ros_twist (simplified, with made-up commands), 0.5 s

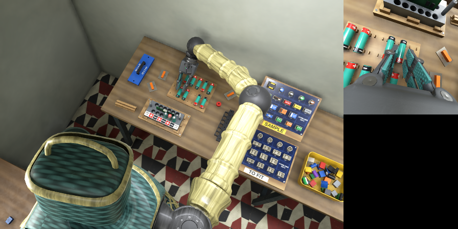R 733 4 838, -60 6 -80, 11 99 0, 22. Base. Camera 64 -168 2269, 33 11 -94, 34 -94 1

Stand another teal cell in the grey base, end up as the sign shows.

twist: {linear: {x: -0.002, y: 0.000, z: 0.000}, angular: {x: 0.00, y: 0.00, z: 0.00}}
gripper: {position: 0.000}
cmd_vel: {linear: {x: 0.000, y: 0.000}, angular: {z: 0.000}}
